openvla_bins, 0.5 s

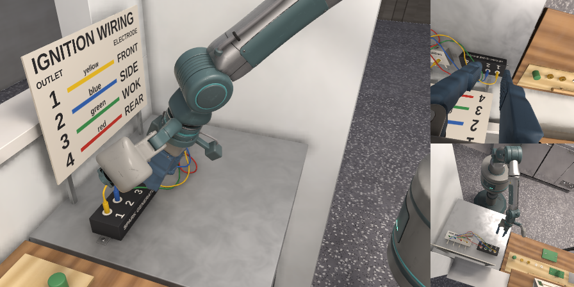R -118 72 720, -40 68 62, -41 47 -78, 40. Camera 1499, 1 -83 -55

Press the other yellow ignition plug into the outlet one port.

201 128 100 128 128 128 113
